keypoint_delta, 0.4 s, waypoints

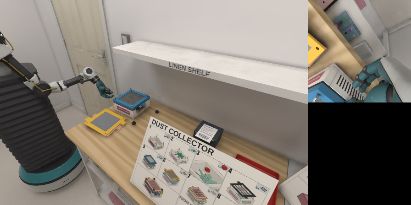R -319 562 963, 92 16 -37, -15 99 6, 15, tips 15 32 125, 24 62 126, 6 62 126, -10 40 65, -22 39 59. Base. Camera 647, -1 55 83, 100 1 0

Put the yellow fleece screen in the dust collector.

R402484397481565482461567494t500499500i500501500m500501500r500500500l500500500 B500500500
